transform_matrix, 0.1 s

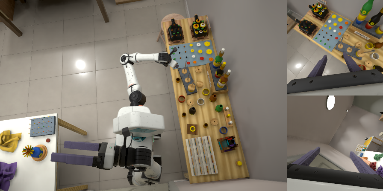R -106 -147 1023, -97 8 24, -20 36 -91, 128. L 299 551 254, 28 30 -91, 74 -67 0, 69. Base. Camera 224 -209 1694, -10 33 -94, 99 0 -10
right matrix: 0.162 -0.196 -0.967 -0.106 0.929 0.360 0.082 -0.147 0.332 -0.912 0.240 1.023; gripper: 0.128
left matrix: 0.614 0.740 0.276 0.299 0.676 -0.673 0.301 0.551 0.408 0.002 -0.913 0.254; gripper: 0.069
base: 0.000 0.000 0.000

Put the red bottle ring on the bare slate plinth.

right matrix: 0.162 -0.196 -0.967 -0.105 0.929 0.360 0.082 -0.147 0.332 -0.912 0.241 1.023
left matrix: 0.685 0.659 0.312 0.306 0.599 -0.752 0.275 0.530 0.416 -0.002 -0.910 0.235
